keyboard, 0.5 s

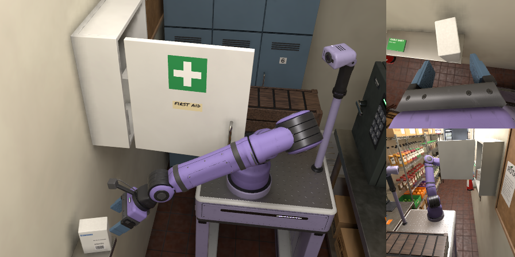R -221 945 744, -73 68 -10, -14 -1 99, 76. Camera 2168, 1 62 78, 100 -1 0

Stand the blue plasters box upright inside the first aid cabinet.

> a38 f30 s5 x7
